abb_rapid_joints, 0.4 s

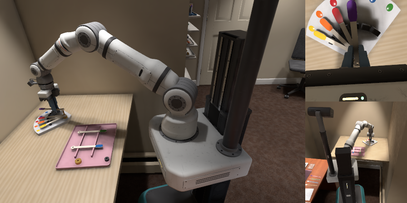R joints 35 56 66 0 58 -16, 623 -389 81, -1 0 -100, -32 -95 0, 11. Torso joints 484. Base. Camera 302 566 615, -20 -84 -51, -97 24 -2
MoveAbsJ [34.7,55.7,66.5,-0.1,58.2,-15.9], vmax, fine, tool0;
g_MoveTo 11.0;
Set_torso [484.3];
Set_base [0.0,0.0,0.0];

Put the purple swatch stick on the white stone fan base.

MoveAbsJ [34.7,55.9,66.5,0.0,57.9,-16.0], vmax, fine, tool0;
g_MoveTo 0.0;
